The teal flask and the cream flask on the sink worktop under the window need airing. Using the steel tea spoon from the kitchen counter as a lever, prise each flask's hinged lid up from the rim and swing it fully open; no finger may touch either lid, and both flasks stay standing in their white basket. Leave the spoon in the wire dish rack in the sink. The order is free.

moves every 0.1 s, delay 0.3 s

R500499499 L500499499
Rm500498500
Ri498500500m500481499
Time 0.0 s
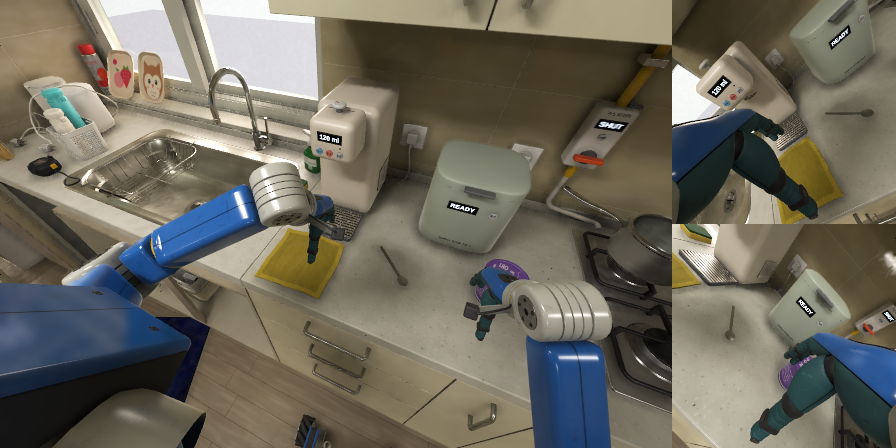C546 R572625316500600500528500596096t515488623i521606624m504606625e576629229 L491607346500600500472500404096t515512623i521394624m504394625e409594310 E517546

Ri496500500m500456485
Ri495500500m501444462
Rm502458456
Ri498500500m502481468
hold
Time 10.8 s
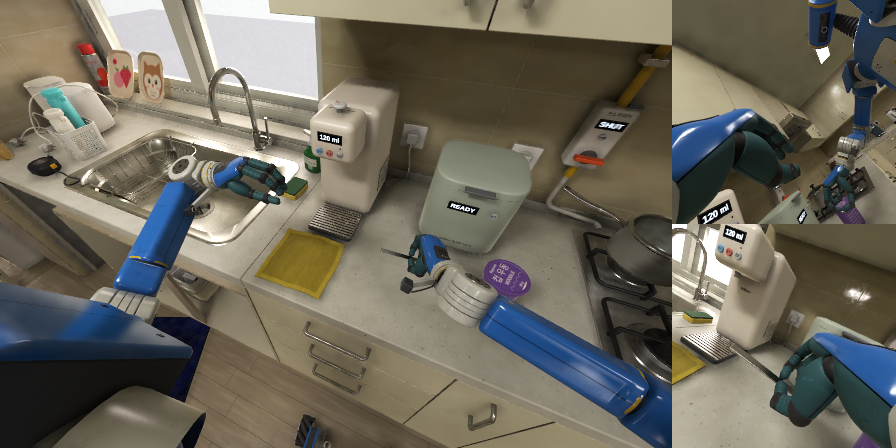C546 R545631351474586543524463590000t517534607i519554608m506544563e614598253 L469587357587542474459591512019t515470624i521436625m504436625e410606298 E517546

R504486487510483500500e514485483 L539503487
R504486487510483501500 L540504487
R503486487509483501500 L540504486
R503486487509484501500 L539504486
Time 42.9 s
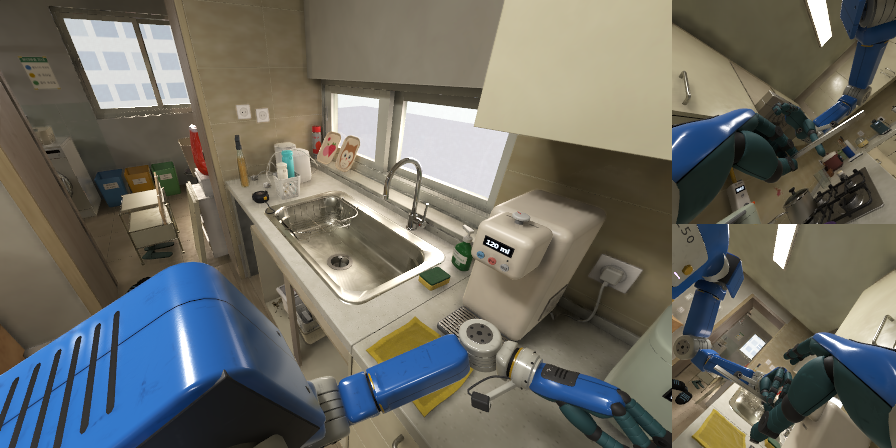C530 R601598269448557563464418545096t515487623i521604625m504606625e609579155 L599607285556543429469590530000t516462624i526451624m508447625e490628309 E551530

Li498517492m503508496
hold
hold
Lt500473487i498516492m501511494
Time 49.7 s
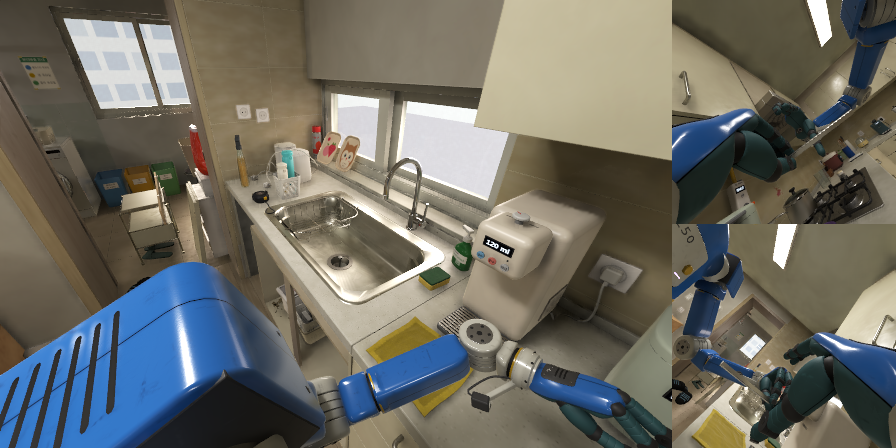C530 R601598269448557563464418545096t515487623i521604625m504606625e609579155 L599607285556543429469590530000t515460623i521447625m503447624e490628309 E551530

Li498514493m502510494
Li499517492m502510495
hold
Li498515493m501512493
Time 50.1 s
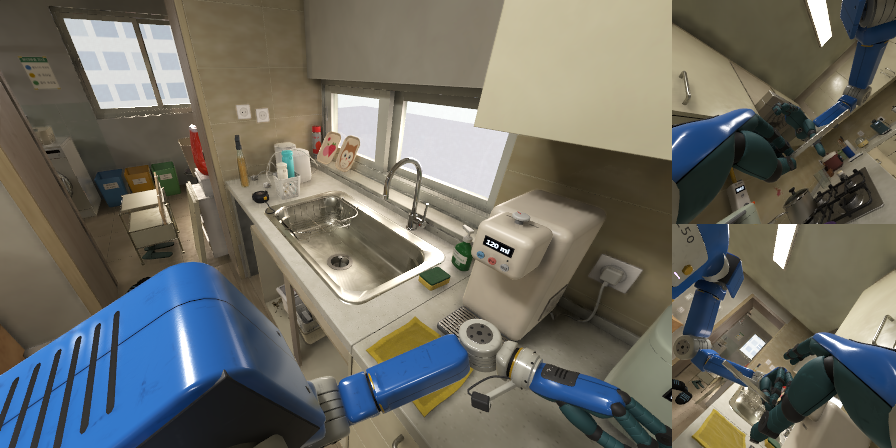C530 R601598269448557563464418545096t515487623i521604625m504606625e609579155 L599607285556543429469590530000t515460623i520447625m502447624e490628309 E551530

Li497512494m501514492
hold
Lt503473487i496510495m498517490
Li497512495m496519488
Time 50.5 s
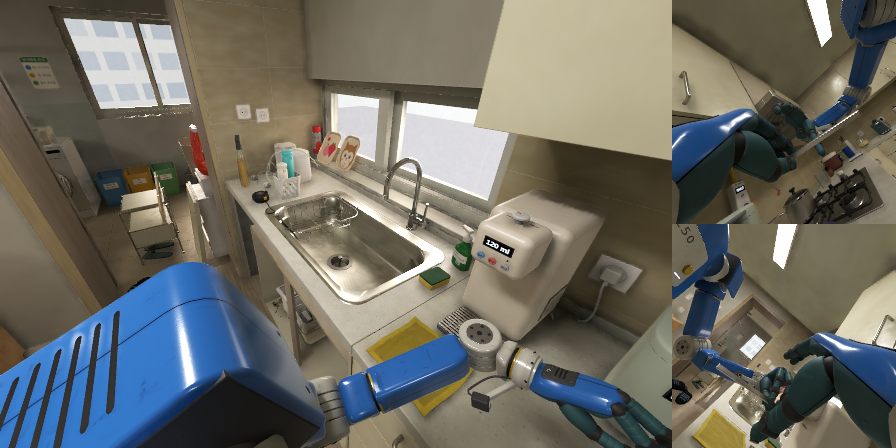C530 R601598269448557563464418545096t515487623i521604625m504606625e609579155 L599607285556543429469590530000t515460623i524448625m505446625e490628309 E551530

Li497513494m497518489
Li498515493m499513493
Li498517492m501509495
Li499518491m502506497
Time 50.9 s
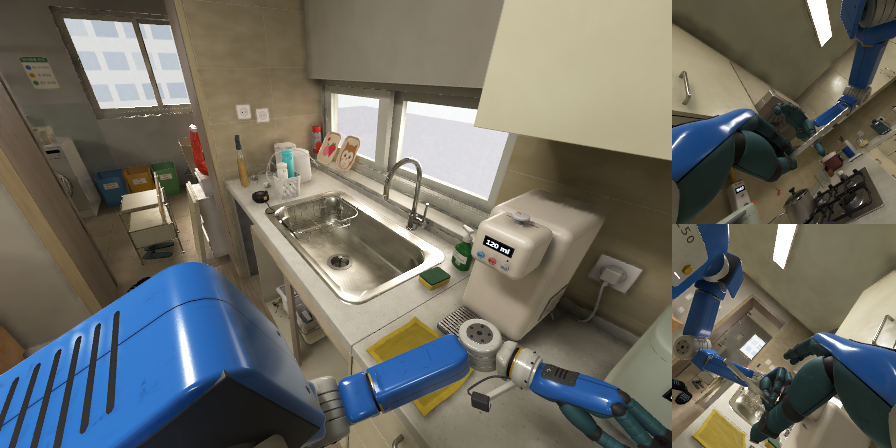C530 R601598269448557563464418545096t515487623i521604625m504606625e609579155 L599607285556543429469590530000t516460623i522446625m505448624e490628309 E551530

Li498516493m503505498
Li499517492m501510495
hold
Li496513494m501513492
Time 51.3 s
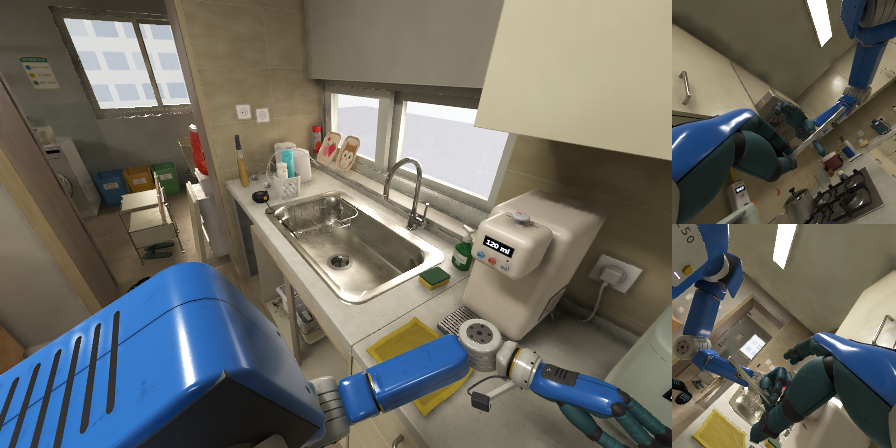C530 R601598269448557563464418545096t515487623i521604625m504606625e609579155 L599607285556543429469590530000t516460623i520447625m504447624e490628309 E551530

hold
Lt502474487i497515493m501512493
Li499518491
hold
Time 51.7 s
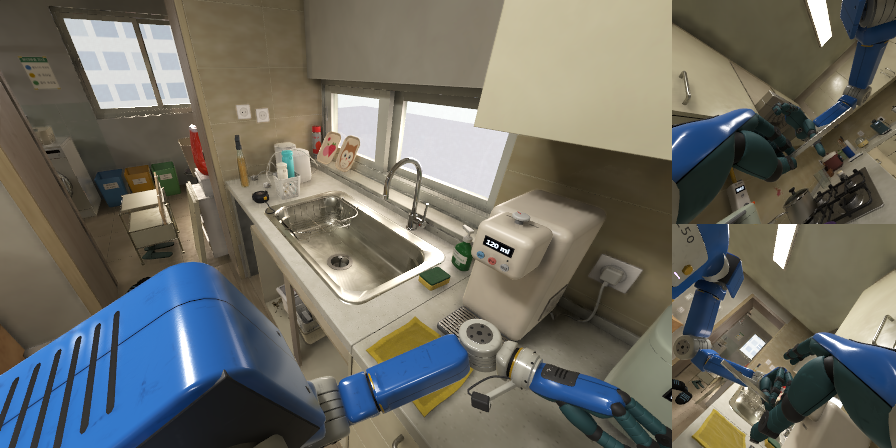C530 R601598269448557563464418545096t515487623i521604625m504606625e609579155 L599607285556543429469590530000t516459623i521447625m504447625e490628309 E551530

hold
Lt501477489i498514494m501510495
Lt501478490i498513494m501509495
Lt501479490
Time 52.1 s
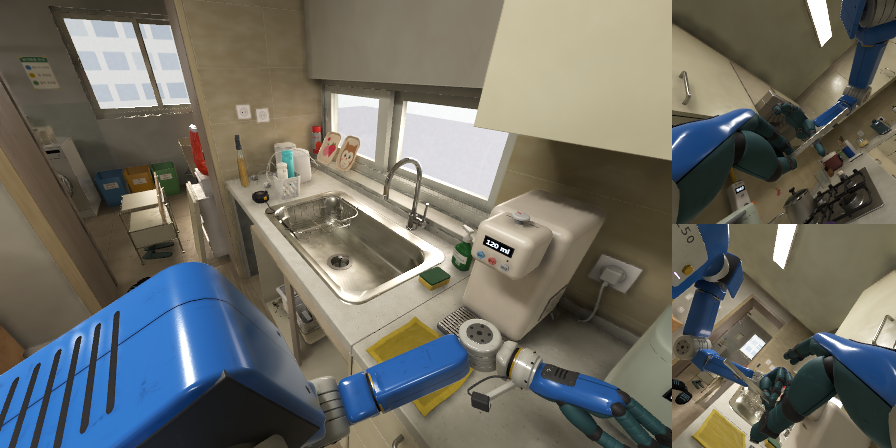C530 R601598269448557563464418545096t515487623i521604625m504606625e609579155 L599607285556543429469590530000t516460623i522447625m504447624e490628309 E551530

Lt501480491i500515493
Lt500481492i500514494
hold
Li500512495m500509496
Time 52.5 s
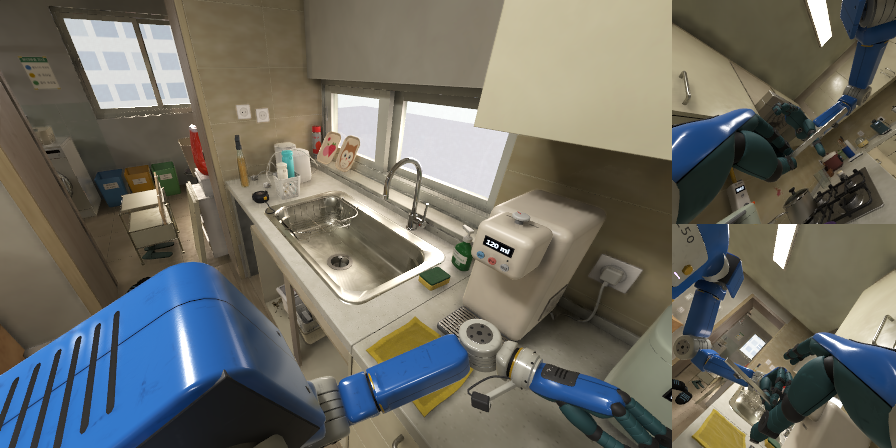C530 R601598269448557563464418545096t515487623i521604625m504606625e609579155 L599607285556543429469590530000t516460623i520447625m504447624e490628309 E551530

hold
Li499511495m500508496
Li498510496
hold
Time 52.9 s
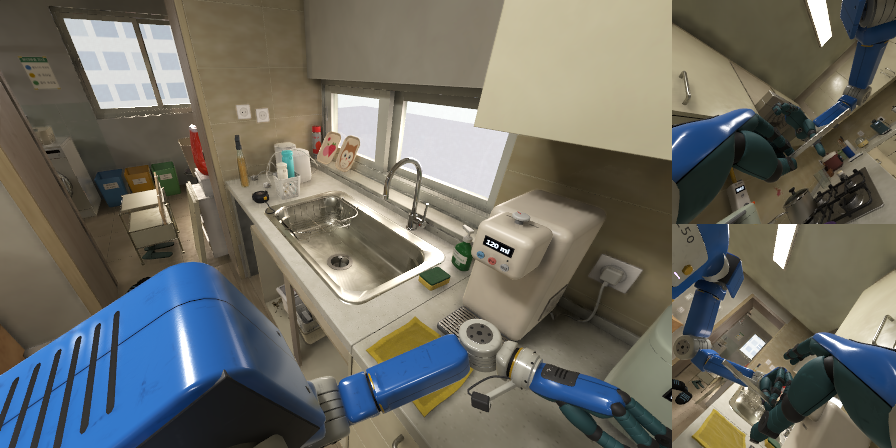C530 R601598269448557563464418545096t515487623i521604625m504606625e609579155 L599607285556543429469590530000t515460623i522447625m504447625e490628309 E551530

hold
hold
hold
hold
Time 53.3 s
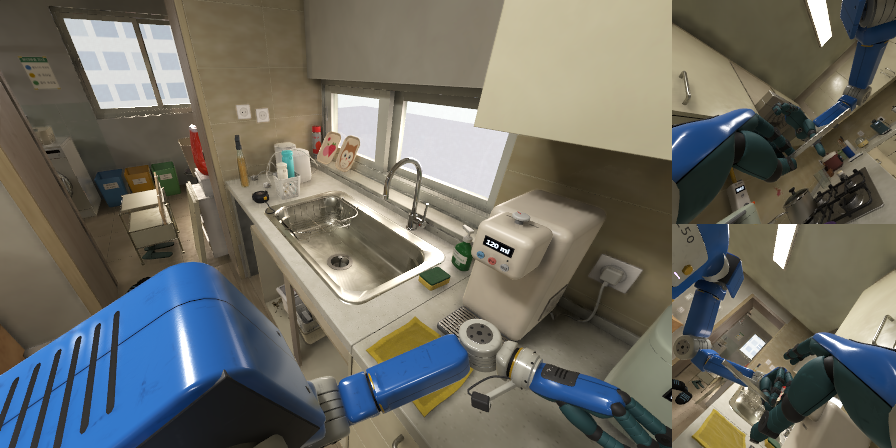C530 R601598269448557563464418545096t515487623i521604625m504606625e609579155 L599607285556543429469590530000t515460623i522447625m503447625e490628309 E551530

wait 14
Lt500481492i499512495
hold
hold
Li498510496
hold
hold
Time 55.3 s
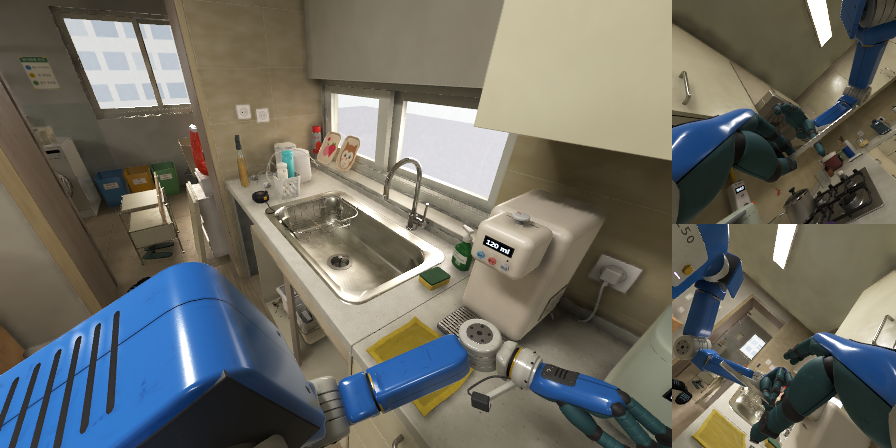C530 R601598269448557563464418545096t515487623i521604625m504606625e609579155 L599607285556543429469590530000t515461623i523448625m503447625e490628309 E551530

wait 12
Lt501481492i498511495
hold
hold
hold
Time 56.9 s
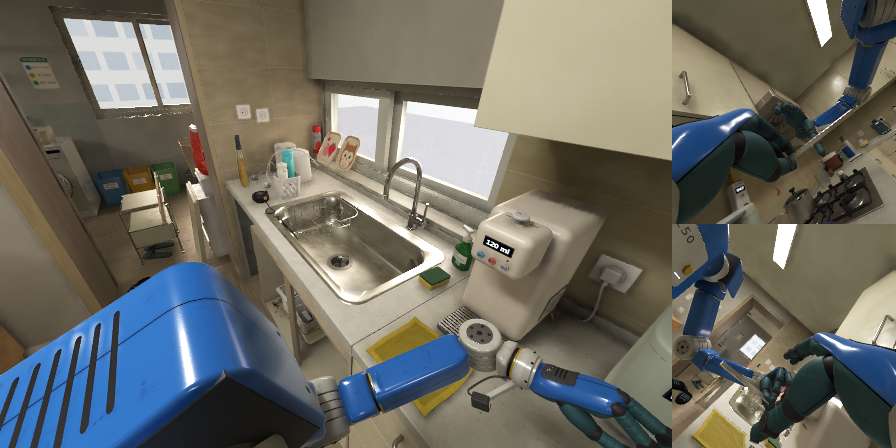C530 R601598269448557563464418545096t515487623i521604625m504606625e609579155 L599607285556543429469590530000t515460623i522447625m503447625e490628309 E551530

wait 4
B500502500
B501505500
B502509501
B503513501
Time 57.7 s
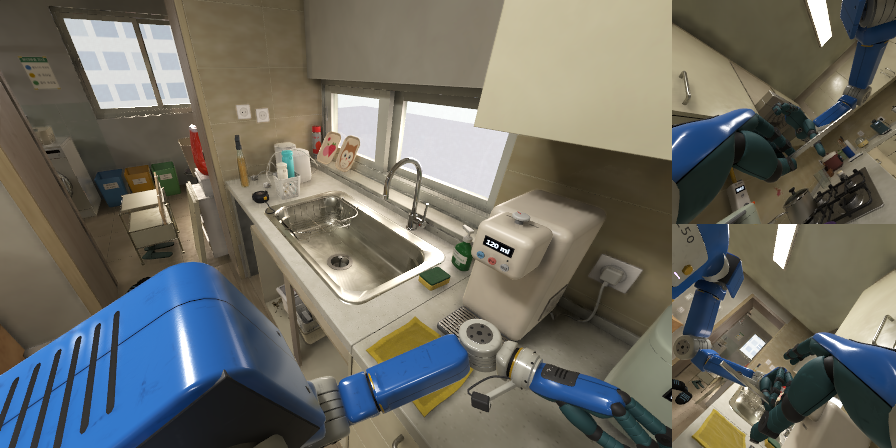C530 R601598269448557563464418545096t515487623i521604625m504606625e609579155 L599607285556543429469590530000t515461623i522448625m503447625e490628309 E551530

B503517501
B504520501
B505523501
B506527502
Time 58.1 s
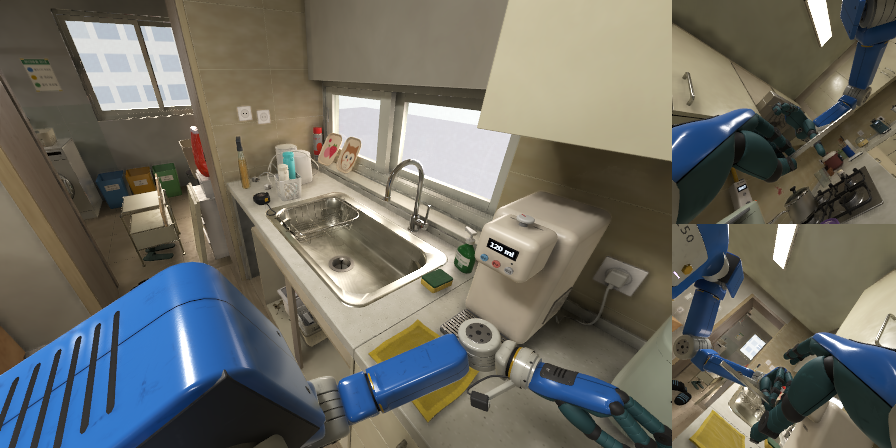C530 R601598270448557564464418544096t515487623i521604625m504606625e609579155 L598607286556543429468590530000t515461623i522448625m503447625e489628309 E551530

B506530502
B507533502
B508537502
B508540503
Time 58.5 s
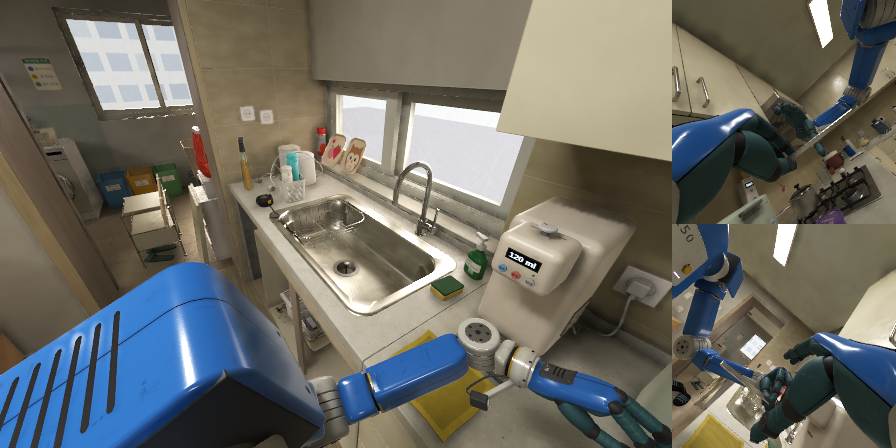C530 R601598270448557563464418544096t515487623i521604625m504606625e609579156 L598607286556543429469590530000t515461623i522448625m503447625e489628310 E551530

B508543503
B509546503
B510548503
B510551503
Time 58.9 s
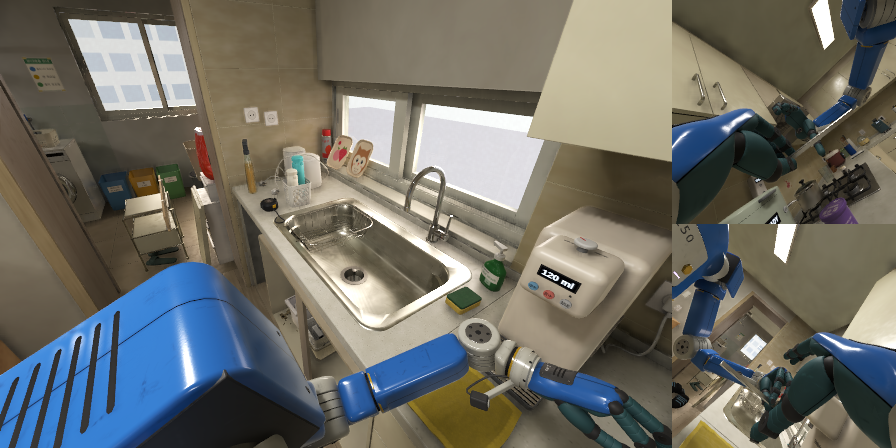C530 R601598270448557563464418544096t515487623i521604625m504606625e610579154 L598607286556543429469590530000t515461623i522448625m503447625e490628308 E551530

B511554504
B512557504
B512559504
B512561504
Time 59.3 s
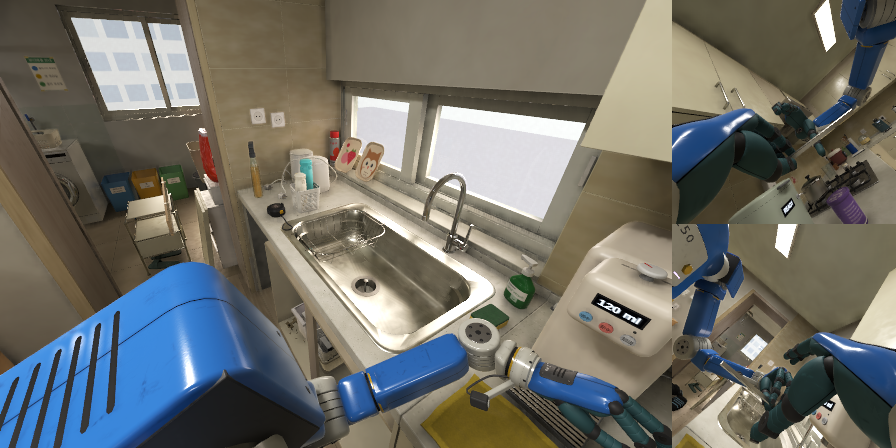C530 R601598270448557563464418545096t515487623i521604625m504606625e609579156 L598607286556543429469590530000t515461623i522448625m503447625e489628309 E551530

B513562504
B513565504
B514568504
B514568504
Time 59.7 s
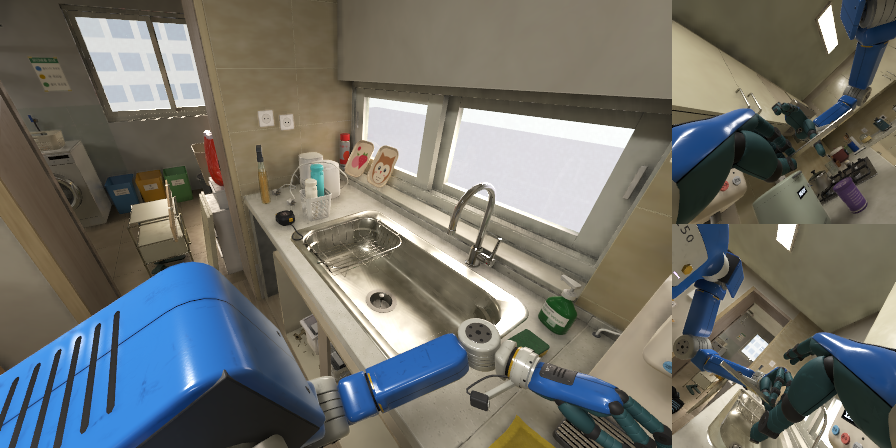C530 R601598270448558563464418545096t515487623i521604625m504606625e611579152 L598607286556543429469590530000t515461623i522448625m503447625e491628306 E551530

B514569505
B514571505
B515572505
B515573504
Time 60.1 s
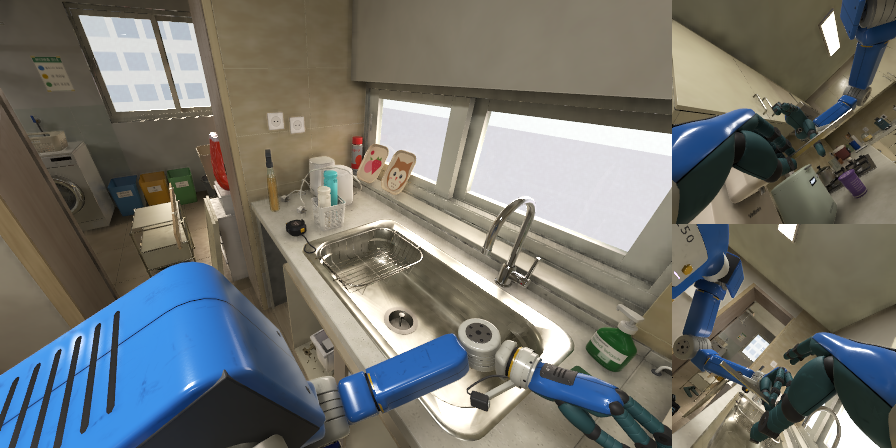C530 R601598269448557563464418545096t515487623i521604625m504606625e611579152 L598607286556543429469590530000t515461623i522448625m503447625e492628306 E551530

B515574505
B515575505
Li498512495m501509495 B516576504
B518576503
